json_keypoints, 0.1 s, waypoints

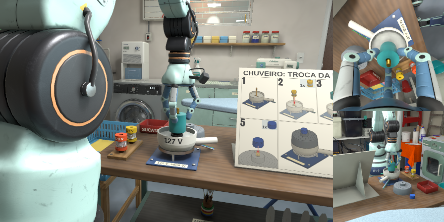R 380 71 925, 0 0 -100, -74 67 0, 45, tips 0 -32 146, 27 15 146, -25 14 146. Base. Camera -176 -263 1079, 81 54 -21, 56 -83 2
{"arm": {"points": [380.3, 71.0, 1045.0, 404.2, 48.8, 925.1, 356.3, 92.5, 925.0], "thumb": [0.0, -31.6, 146.1], "index": [26.7, 14.9, 146.3], "middle": [-25.4, 14.2, 146.5]}, "base": [0.0, 0.0, 0.000]}

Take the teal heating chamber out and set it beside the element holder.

{"arm": {"points": [388.5, 76.6, 1135.9, 406.7, 59.4, 1016.0, 369.9, 93.0, 1015.9], "thumb": [0.0, -21.1, 142.5], "index": [13.1, 7.2, 140.6], "middle": [-12.0, 6.6, 140.7]}, "base": [-1.0, 0.0, 0.000]}
